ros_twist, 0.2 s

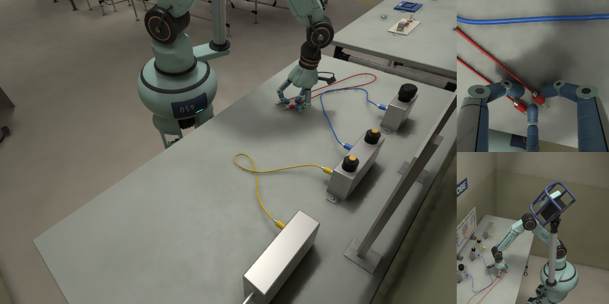R 316 300 868, -8 -17 -98, 46 -88 12, 30, tips 0 -23 132, 20 11 133, -20 12 132. Camera 941 -205 1430, -66 26 -71, 42 90 -6

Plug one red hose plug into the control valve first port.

twist: {linear: {x: -0.001, y: 0.000, z: -0.027}, angular: {x: 0.00, y: 0.00, z: 0.00}}
gripper: {position: 0.030}
thumb: {thumb_x: 0.000, thumb_y: 0.000, thumb_z: 0.000}
index: {index_x: 0.000, index_y: 0.000, index_z: 0.000}
middle: {middle_x: 0.000, middle_y: 0.000, middle_z: 0.000}
